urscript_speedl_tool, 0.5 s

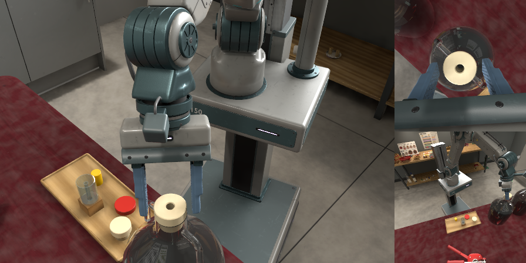R -36 436 355, 3 94 -34, -100 0 -7, 60. Camera 754, 0 65 76, 100 0 0

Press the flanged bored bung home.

speedl(in_tool([0.026, 0.000, -0.028, 0.00, 0.00, 0.00]), a=5)
rq_move(127)
